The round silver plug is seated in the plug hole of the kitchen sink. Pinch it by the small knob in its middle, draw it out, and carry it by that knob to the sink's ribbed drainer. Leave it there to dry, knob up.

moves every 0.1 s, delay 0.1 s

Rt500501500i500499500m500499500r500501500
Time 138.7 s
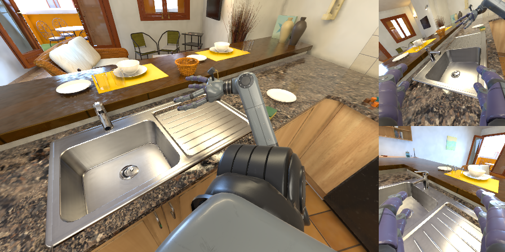C541 R497581404408527529527488596151t522413676i522587676m478587676r478413676e579625298 L371585283538529588582533454151t522588676i522412676m478412676r478588676e399583132

R498501498t500509500i500491500m500491500r500509500
R494504495500499499500t500512500i500488500m500488500r500512500
R487507491500497497500t500511500i500489500m500489500r500511500
R480511487499496495500t500508499i500490499m500490499r500510499
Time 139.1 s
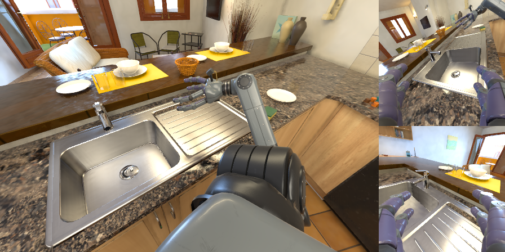C541 R494583402408529527525488596132t522424676i522576676m478576676r478424676e579625297 L371585283538529588582533454151t522588676i522412676m478412676r478588676e399584132

R474516482499495492500t500505500i500489500m500489500r500511500
R468520478499493490500t500505500i500489500m500489500r500511500
R465522476498491489500t500506500i500488500m500488500r500512500
R463523476498490487500t500508500i500489500m500489500r500511500
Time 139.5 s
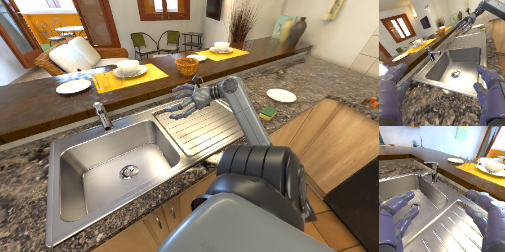C541 R480592393411542517513487598112t522432676i522563676m478563676r478438676e583622300 L371585283537529588582533454151t522588676i522412676m478412676r478588676e399583132

R464524477499490486500t500508500i500489500m500489500r500511500
R465525478499489486500t500508500i500488500m500488500r500512500e510479530
R465525479498489486500t500509500i500488500m500488500r500512500e507477535
R466526479498490486500t500509500i500488500m500488500r500512500e503476539
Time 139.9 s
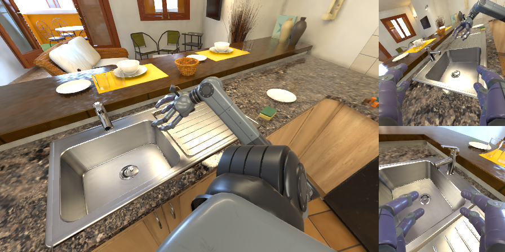C541 R464604382420561502494489599087t522442676i522548676m478548676r478452676e586613313 L371585283537529588582534454151t522588676i522412676m478412676r478588676e399583132

R466528480498490487500t500509500i500488500m500488500r500512500e499475540
R465529480498489487500t500509500i500488500m500488500r500512500
R465530481499490488500t500512500i500495500m500495500r500505500
R466533482499491488500t500512500i500495500m500495500r500505500
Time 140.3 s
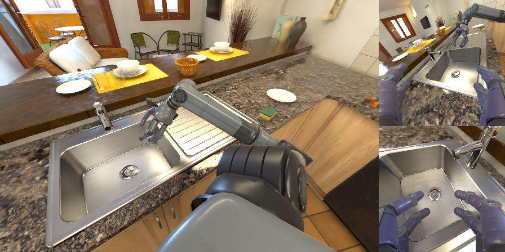C541 R449618373435575488476495597062t522454676i522536676m478536676r478464676e584600333 L371585283537529588582534454151t522588676i522412676m478412676r478588676e399583132

R468533483499492490500t500512500
R471532485499494493500t500503499i500492498m500492498r500508498
R473532487499496496500t500502500i500499500m500499500r500501500
R475533489500498498500t500506499i500492498m500492498r500508498
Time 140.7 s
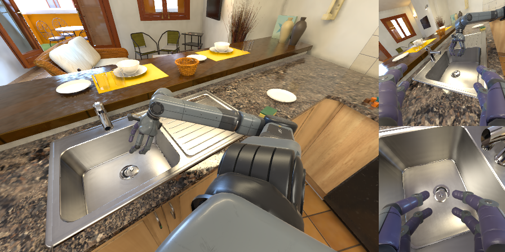C541 R437633366448583481466500594048t522463676i522531675m478531675r478469675e576586349 L371585283537529588582533454151t522588676i522412676m478412676r478588676e400583132

R476533490t500518496i500479494m500479494r500521494
R477531491t500502500i500498500m500498500r500502500
R479528492i500508502m500508502r500492502
R482523493
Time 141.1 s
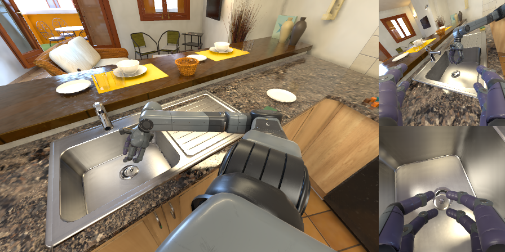C541 R427648362449584481466501594036t522470675i522525674m478525674r478475674e568589353 L371585283537529588582533454151t522588676i522412676m478412676r478588676e399583132

R486518495
R491511496
R495506497
R497503499i500501500m500501500r500499500
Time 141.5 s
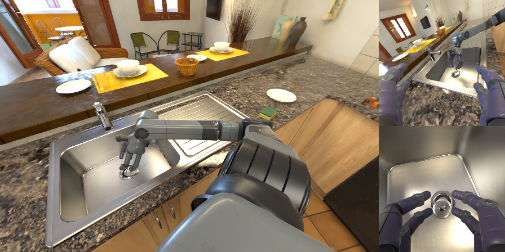C541 R423654360448583481466500594046t522467676i522532676m478532676r478468676e564595351 L371585283537529588582533454151t522588676i522412676m478412676r478588676e400583132

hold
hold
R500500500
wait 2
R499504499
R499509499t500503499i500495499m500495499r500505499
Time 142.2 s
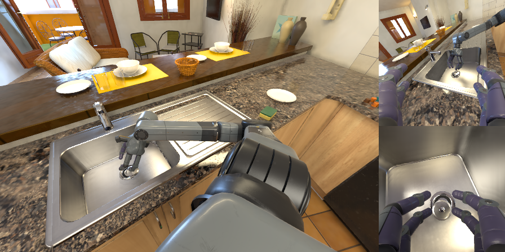C541 R423654360448583481466500594046t522467676i522533676m478533676r478467676e563596351 L371585283537529588582533454151t522588676i522412676m478412676r478588676e399583132

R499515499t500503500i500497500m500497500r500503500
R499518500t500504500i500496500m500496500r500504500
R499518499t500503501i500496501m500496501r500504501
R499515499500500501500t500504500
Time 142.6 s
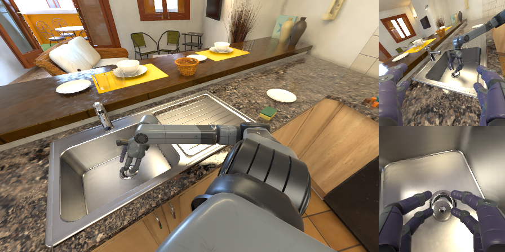C541 R422661360448583481466500594039t522471675i522529676m478529676r478471676e562600349 L371585283537529588582533454151t522588676i522412676m478412676r478588676e399583132

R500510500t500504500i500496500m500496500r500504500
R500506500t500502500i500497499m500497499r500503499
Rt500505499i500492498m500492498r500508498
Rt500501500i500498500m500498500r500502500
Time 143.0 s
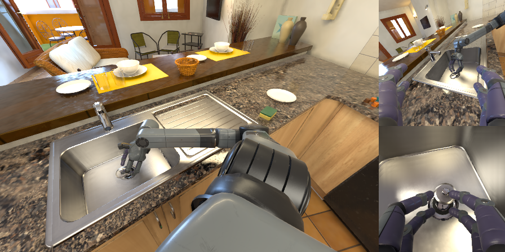C541 R422665360447583481466500594031t522474676i522525676m478525676r478475676e562601349 L371585283537529588582533454151t522588676i522412676m478412676r478588676e399583132

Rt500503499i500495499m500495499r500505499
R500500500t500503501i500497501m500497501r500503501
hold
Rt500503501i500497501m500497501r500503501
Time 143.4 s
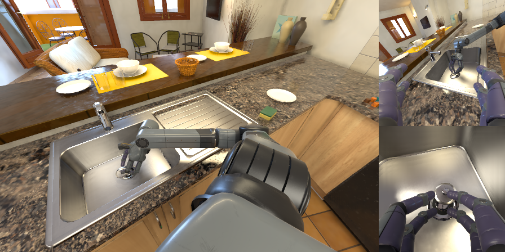C541 R422665360447583481466500594022t522478676i522520675m478520675r478481675e562601349 L371585283537529588582533454151t522588676i522412676m478412676r478588676e399583132

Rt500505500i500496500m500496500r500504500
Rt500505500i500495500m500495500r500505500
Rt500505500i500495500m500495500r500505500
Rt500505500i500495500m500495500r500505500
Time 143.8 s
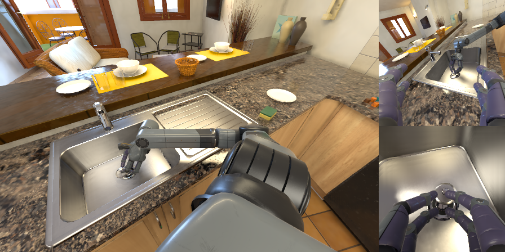C541 R422665360447583481466500594012t522484676i522515676m478515676r478485676e562601349 L371585283537529588582533454151t522588676i522412676m478412676r478588676e399583132

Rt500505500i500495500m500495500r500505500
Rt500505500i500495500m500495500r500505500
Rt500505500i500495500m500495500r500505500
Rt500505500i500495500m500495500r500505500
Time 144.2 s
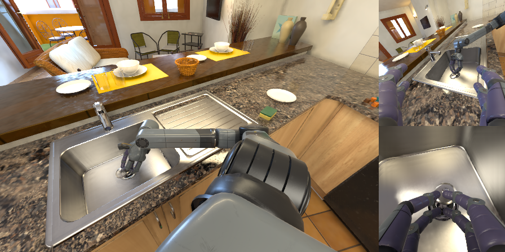C541 R422665360447583481466500594000t522490676i522509676m478509676r478491676e562601349 L371585283537529588582533454151t522588676i522412676m478412676r478588676e399583132

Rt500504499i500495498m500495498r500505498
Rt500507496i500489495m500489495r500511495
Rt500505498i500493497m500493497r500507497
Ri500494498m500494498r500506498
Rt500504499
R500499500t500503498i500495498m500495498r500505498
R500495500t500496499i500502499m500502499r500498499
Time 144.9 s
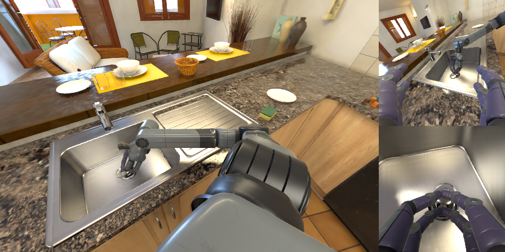C541 R422665360447583481466500594000t522492676i522508676m478508676r478492676e562601349 L371585283537529588582533454151t522588676i522412676m478412676r478588676e399583132

R499489500t500483500i500516500m500516500r500484500
R495482500499500501500t500478500i500525500m500525500r500475500
R490478500t500479500i500523500r500477500
R485483500500500501500t500489500
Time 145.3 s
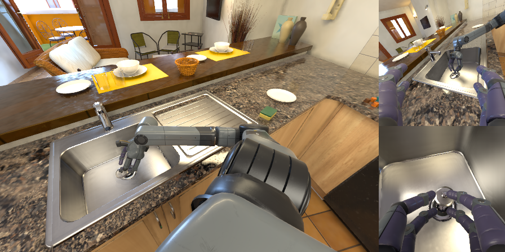C541 R420658360446582480466500594038t522471676i522528676m478528676r478472676e561600350 L371585283537529588582533454151t522588676i522412676m478412676r478588676e399583132

R482490499500500502500t500496500i500505500r500495500
R485497499
R491500500
R496500500
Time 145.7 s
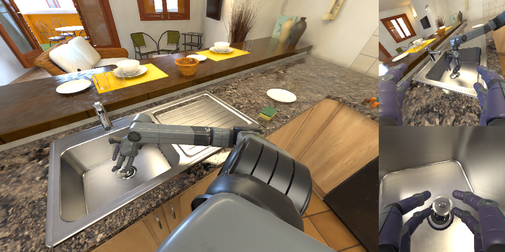C541 R413656360445581480466500594047t522467676i522533676m478533676r478467676e556603350 L371585283537529588582533454151t522588676i522412676m478412676r478588676e400583132

hold
hold
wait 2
R498504499t500502499i500497499m500496499r500503499
R496507498t500505499i500492498m500492498r500508498
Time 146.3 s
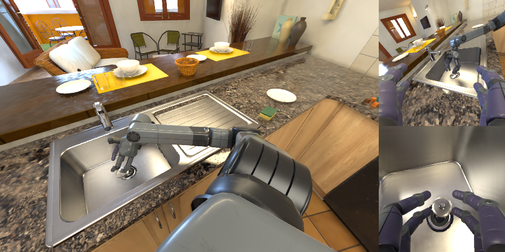C541 R413656360445581480466500594047t522467676i522533676m478533676r478467676e555604350 L371585283537529588582533454151t522588676i522412676m478412676r478588676e399583132

R494512497499501500500t500501500i500499500m500499500r500501500
R492515497t500503500i500496500m500496500r500504500
R494515498t500501501i500499501m500499501r500501501
R496512498t500504501i500496501m500496501r500504501
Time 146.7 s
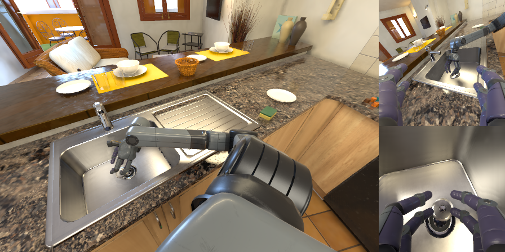C541 R410662358445581480467501594039t522471675i522529675m478528676r478471675e552607348 L371585283537529588582533454151t522588676i522412676m478412676r478588676e399583132

R498509499t500504500i500496500m500496500r500504500
R499506499t500502500i500499500m500498500r500502500
Rt500505498i500493498m500493498r500507498
Rt500502500i500498500m500498500r500502500
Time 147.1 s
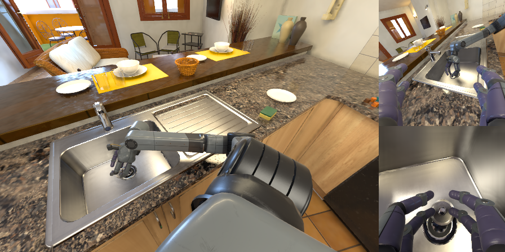C541 R409665358445581480467501594032t522474676i522525676m478525676r478475676e551609347 L371585283537529588582533454151t522588676i522412676m478412676r478588676e399583132

Rt500504499i500494499m500494499r500506499
Rt500503501i500497501m500497501r500503501
Rt500503501m500496501
Rt500503501i500497501m500496501r500503501
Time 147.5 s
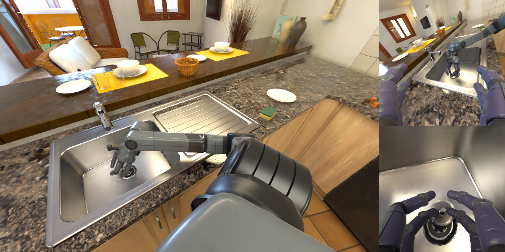C541 R409665358445581480467501594022t522479676i522520675m478520676r478480675e551609347 L371585283537529588582533454151t522588676i522412676m478412676r478588676e399583132

R500500500t500505500i500496500m500499500r500505500
Rt500506500i500495500m500500499r500502500
Rt500505500i500495500r500500499
Rt500505500i500495500
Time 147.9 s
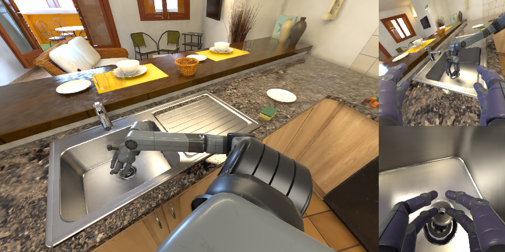C541 R409665358445581480467501594012t522485676i522516676m478520676r478482676e551609347 L371585283537529588582533454151t522588676i522412676m478412676r478588676e399584132

Rt500505500i500495500
Rt500505500i500495500
Rt500505500i500495500r500499500
Rt500505500i500495500
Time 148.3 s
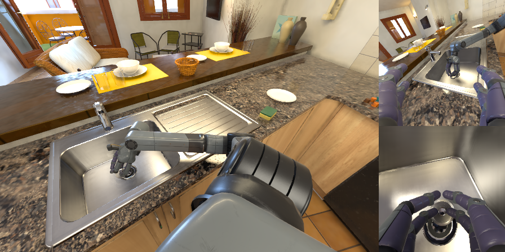C541 R409665358445581480467501594000t522491676i522510676m478520676r478481676e551609347 L371585283538529588582533454151t522588676i522412676m478412676r478588676e399584132

Rt500502499i500497498m500496499r500504499
Rt500506497i500491496m500490497r500511497
Rt500503498i500495498m500494499r500507499
hold
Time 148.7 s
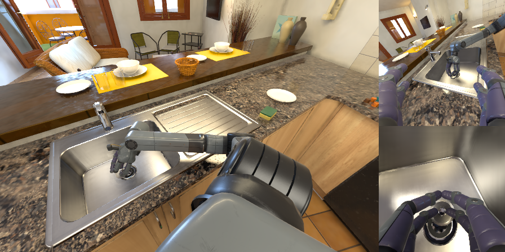C541 R409665358445581480467501594000t522493676i522508676m478518675r478482675e551609347 L371585283537529588582533454151t522588676i522412676m478412676r478588676e399584132

Rt500503499
Ri500495498
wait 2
R500496500i500496498
R500492500
R500486500t500503498r500505498
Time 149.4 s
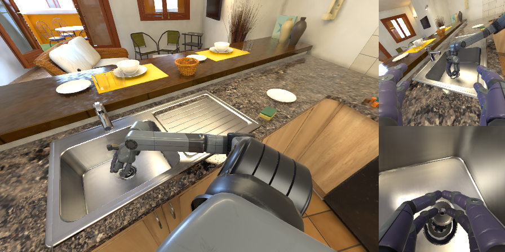C541 R409664358445581480467501594000t522492676i522508676m478518676r478482676e551608347 L371585283537529588582533454151t522588676i522412676m478412676r478588676e399584132

R502480499
R504474498
R506468497t500502499
R508463496
